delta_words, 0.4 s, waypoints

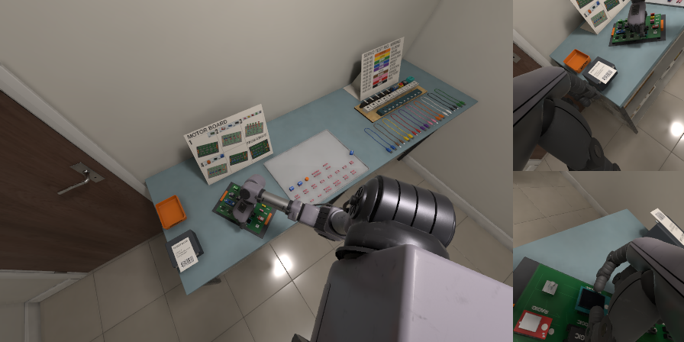R -46 899 245, 6 100 -2, -62 3 -79, 10, tips 15 29 109, 22 62 111, 5 45 63, -12 43 56, -28 41 51. L -290 567 -236, 18 97 -17, 14 -20 -97, 96, tips 15 12 123, 26 -105 124, 5 -106 125, -16 -106 122, -40 -102 103. Base. Head -64 60. Camera 936, 0 87 50, 100 0 0

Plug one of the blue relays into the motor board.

R up 29 open 6t501497500i501506499m500499509r500498508l500498506 L right 0t500500500m500500500 B500500500
